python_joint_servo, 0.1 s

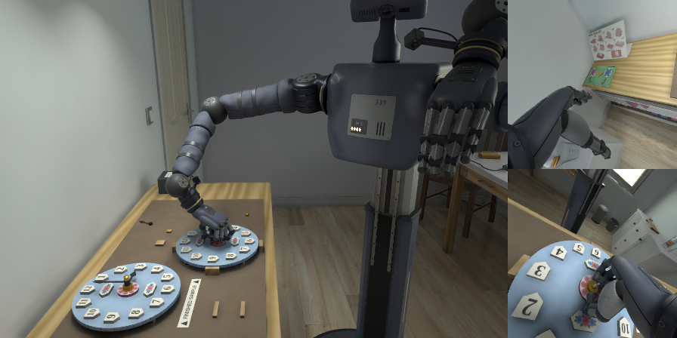R joints 67 67 -106 86 122 -68 -116, 362 -366 43, -6 -4 -100, -50 87 0, 15, tips 17 26 106, 17 68 108, 7 44 68, -10 41 60, -22 40 54. L joints 89 64 -55 122 76 -98 52, 476 268 456, 0 0 -100, -100 0 0, 96, tips 15 12 123, 21 -106 124, 4 -106 125, -12 -107 122, -28 -104 102. Torso joints 807. Base. Camera 1042 403 607, -71 -64 -30, -66 75 -2
right.servo_j([1.177, 1.165, -1.846, 1.501, 2.124, -1.185, -2.016])
right.gripper.move(0.015)
right.move_thumb(0.017, 0.026, 0.106)
right.move_index(0.017, 0.068, 0.108)
right.move_middle(0.007, 0.044, 0.068)
right.move_ring(-0.010, 0.041, 0.060)
right.move_little(-0.022, 0.040, 0.054)
left.servo_j([1.549, 1.109, -0.953, 2.122, 1.332, -1.719, 0.906])
left.gripper.move(0.096)
left.move_thumb(0.015, 0.012, 0.123)
left.move_index(0.021, -0.106, 0.124)
left.move_middle(0.004, -0.106, 0.125)
left.move_ring(-0.012, -0.107, 0.122)
left.move_little(-0.028, -0.104, 0.102)
torso.move(0.807)
base.move(0.000, 0.000, 0.000)

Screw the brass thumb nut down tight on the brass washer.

right.servo_j([1.219, 1.059, -1.875, 1.491, 1.963, -1.374, -2.235])
right.gripper.move(0.014)
right.move_index(0.017, 0.067, 0.107)
right.move_middle(0.007, 0.043, 0.073)
right.move_ring(-0.010, 0.039, 0.064)
right.move_little(-0.021, 0.038, 0.057)
left.servo_j([1.548, 1.109, -0.952, 2.124, 1.333, -1.718, 0.907])
